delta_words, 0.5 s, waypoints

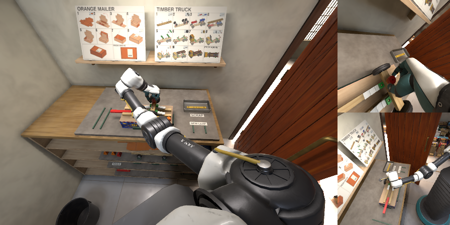R -96 502 593, 0 100 0, 86 0 51, 14, tips 14 27 124, 15 67 125, 7 45 62, -10 43 56, -22 42 51. Base. Head -33 46. Camera 689, 0 72 69, 100 0 0

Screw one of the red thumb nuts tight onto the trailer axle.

R down 1 near 1 ccw 57 open 2t500498500i500500500m499499510r500497508l500497506 B500500500
